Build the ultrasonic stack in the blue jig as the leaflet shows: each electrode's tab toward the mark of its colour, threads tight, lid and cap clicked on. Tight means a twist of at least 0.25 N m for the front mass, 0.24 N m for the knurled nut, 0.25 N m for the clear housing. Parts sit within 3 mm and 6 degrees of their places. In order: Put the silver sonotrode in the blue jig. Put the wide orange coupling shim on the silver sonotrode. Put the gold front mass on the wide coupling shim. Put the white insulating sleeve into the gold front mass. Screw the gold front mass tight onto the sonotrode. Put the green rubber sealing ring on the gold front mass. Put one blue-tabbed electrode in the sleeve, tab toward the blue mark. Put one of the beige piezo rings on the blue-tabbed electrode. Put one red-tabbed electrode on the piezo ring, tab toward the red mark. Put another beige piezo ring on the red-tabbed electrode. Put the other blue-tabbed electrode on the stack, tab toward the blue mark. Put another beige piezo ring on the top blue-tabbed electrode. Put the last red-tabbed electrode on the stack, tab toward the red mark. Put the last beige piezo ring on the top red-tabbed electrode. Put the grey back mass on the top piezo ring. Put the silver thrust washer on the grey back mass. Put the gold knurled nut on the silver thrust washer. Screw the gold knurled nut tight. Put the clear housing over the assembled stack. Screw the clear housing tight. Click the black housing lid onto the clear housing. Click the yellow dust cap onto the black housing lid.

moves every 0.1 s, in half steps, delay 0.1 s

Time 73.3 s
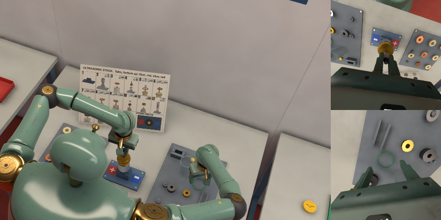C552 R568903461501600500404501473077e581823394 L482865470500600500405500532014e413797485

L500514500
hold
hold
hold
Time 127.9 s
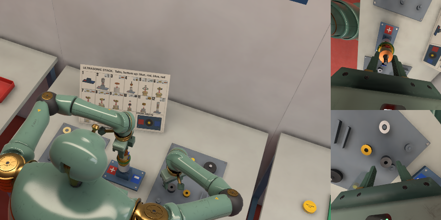C552 R537901454501600500411501454056e578824399 L482864470500600500531500595036e412807486

L500510498
L498512498
L498512498
L498512500
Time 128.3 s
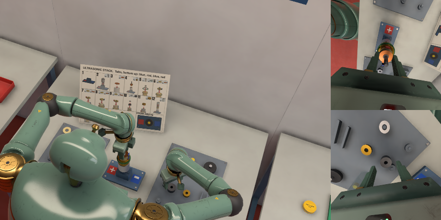C552 R537901454501600500411501454056e578824399 L482866470500600500531500595036e412808485

L500510500
L500506500
hold
hold
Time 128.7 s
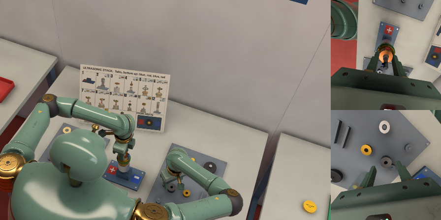C552 R537901454501600500411501454056e578824399 L482868470500600500531500595036e412810485

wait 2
L500500500500500500514
hold
L498498498
L498498498
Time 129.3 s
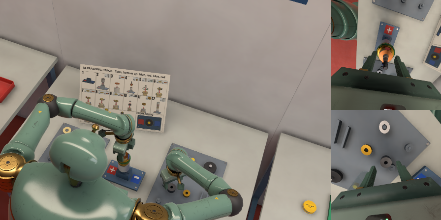C552 R537901454501600500411501454056e578824399 L482868470500600500531500595050e412810485

L500492500
L500482500
L496470501500500500506
L487460505
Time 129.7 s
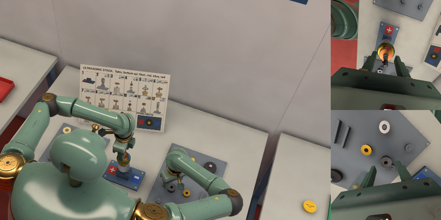C552 R537901454501600500411501454056e578824399 L482865470500600500531500595050e412809485

L471470512
L452496523
L432522531
L416540539e412540502
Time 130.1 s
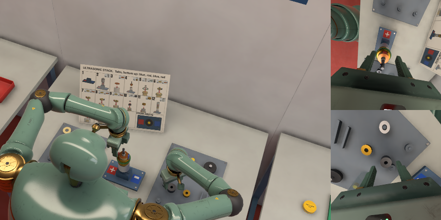C552 R537901454501600500411501454056e578824399 L475862473500600500531500595056e406805487

L407546544e401544495
L405550543500500500500
L405548543
L403548543
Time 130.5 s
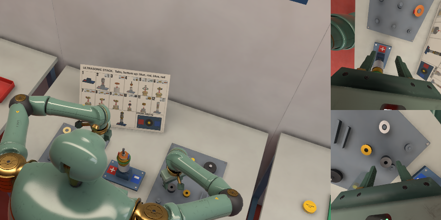C552 R537901454501600500411501454056e578824399 L456872482501600500531500595056e386813486

L403548543
L403550545
L405550543
L405548543
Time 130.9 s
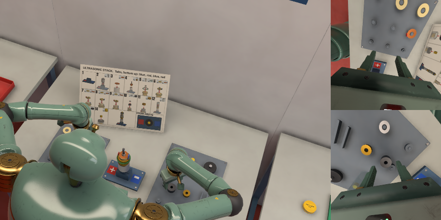C552 R537901454501600500411501454056e578824399 L436882491501600499531500595056e367819480

L405548543
L405548543
L409546542
L417540536
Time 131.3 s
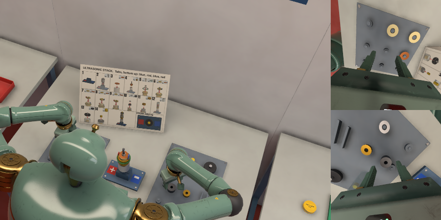C552 R537901454501600500411501454056e578824399 L416892500501600500531500595056e353821472

L435532527
L457520520
L477510512
L491504502
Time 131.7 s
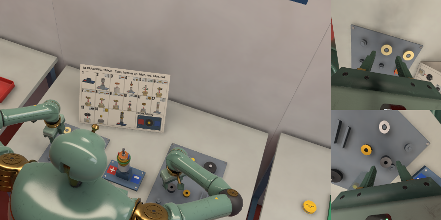C552 R537901454501600500411501454056e578824399 L404898506501600500531500595056e347822467

hold
hold
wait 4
L502510500
L504522501
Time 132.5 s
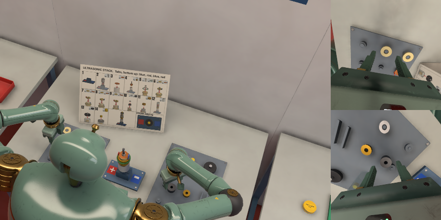C552 R537901454501600500411501454056e578824399 L403899506501600500531499595056e347822466

L504534501
L502540500
L500534498
L500522500500500500500
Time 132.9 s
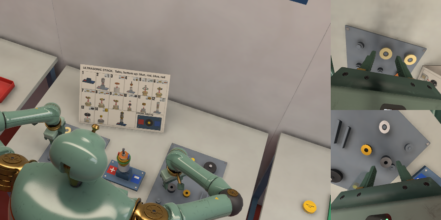C552 R537901454501600500411501454056e578824399 L404905506501600500531500595056e349825467

L498512500
L498504500
hold
hold
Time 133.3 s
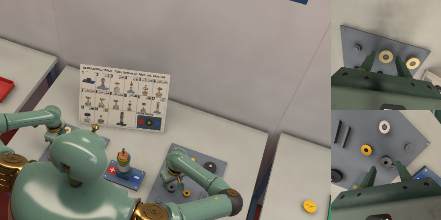C552 R537901454501600500411501454056e578824399 L404908506501600500531500595056e350827467

L500498500500500500476
hold
hold
hold
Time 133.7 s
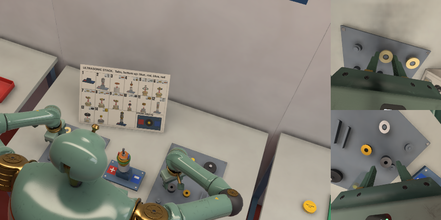C552 R537901454501600500411501454056e578824399 L404908506501600500531500595036e350826467

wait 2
L500486498
L502470498
L509448498
L521432490
L545428479
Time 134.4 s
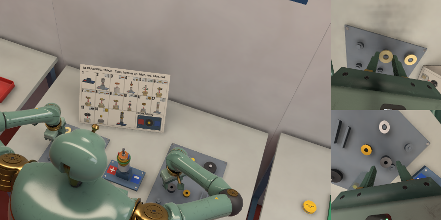C552 R537901454501600500411501454056e578824399 L405903506501600500531500595036e349824467

L568432467
L586438459500502500500
L593440456
L593440454
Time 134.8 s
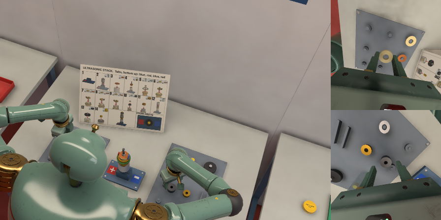C552 R537901454501600500411501454056e578824399 L417888500501600500531499595036e352820471

L593438456498502500500
L593438456
L593438456500502500500
L593438454
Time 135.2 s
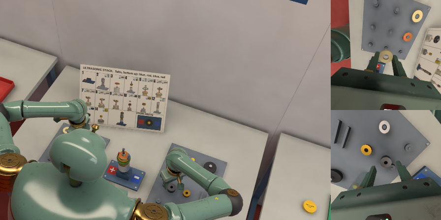C552 R537901454501600500411501454056e578824399 L437876491501600500532500595036e365817479

L592438454500502500500
L591438456
L593438456
L593440454
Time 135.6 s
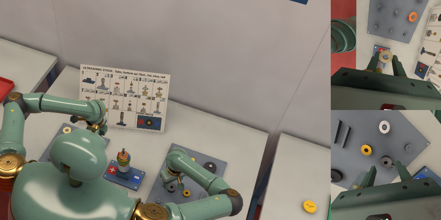C552 R537901454501600500411501454056e578824399 L456863482500600500533500594036e384809486

L589440456500502498500
L580446460
L569456465498502500500
L550482476498502500500
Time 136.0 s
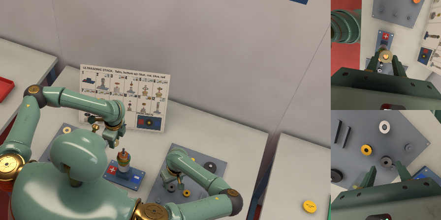C552 R537901454501600500411501454056e578824399 L474851473500600500534500594036e404798487

L532508484
L514524491
L503526497
L498518500
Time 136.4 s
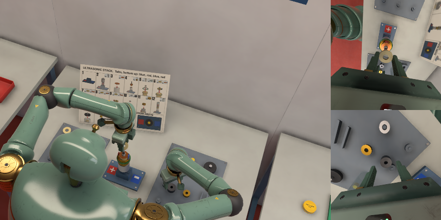C552 R537901454501600500411501454056e578824399 L482851470500600499535500594036e412798486

hold
hold
L500498498
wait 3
L498500498
L498504498
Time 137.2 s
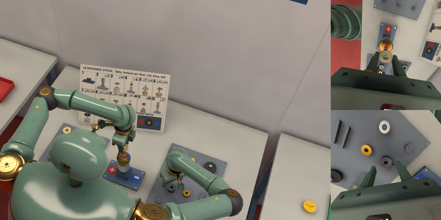C552 R537901454501600500411501454056e578824399 L482854470500600499535500594036e412800486

L498510498
L498518500
L498530500
L500540500
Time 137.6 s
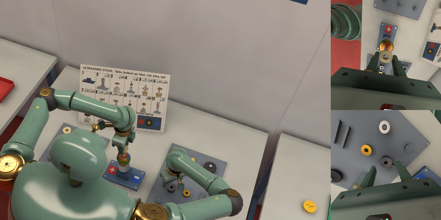C552 R537901454501600500411501454056e578824399 L482856469500600499535501594036e412801486

L500540498
L500530498
L498520498
L498516500
